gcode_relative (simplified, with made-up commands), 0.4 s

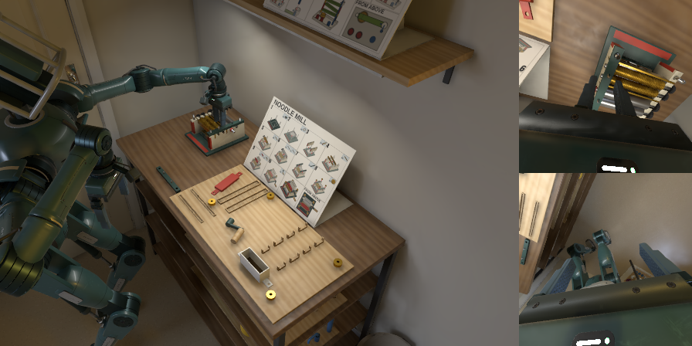R 281 -266 1114, -1 0 -100, -26 -97 0, 110. L 571 355 939, -1 1 -100, -59 81 1, 30. Base. Camera 550 -1034 1854, 10 75 -65, 99 -13 0

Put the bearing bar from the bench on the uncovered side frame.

T2 G91 G1 X-69.3 Y-55.0 Z-15.8 A-0.2 B-0.3 C25.9 S29.5
